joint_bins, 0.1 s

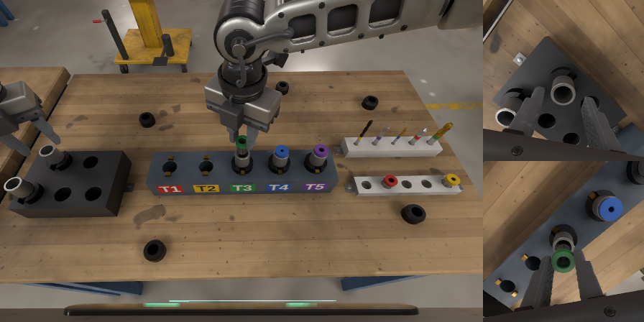R joints 97 14 -107 100 -85 74 -67, 391 -2 160, 0 0 -100, -48 -88 0, 26. L joints 82 77 -94 99 -94 78 -126, 404 415 129, 0 0 -100, 52 -86 0, 47. Torso joints 479. Base. Head 0 57. Camera 110 0 518, 54 0 -84, 0 -100 0

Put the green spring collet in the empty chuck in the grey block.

125 127 126 127 125 125 128 1 124 124 126 123 127 124 127 108 128 128 128 128 128 128
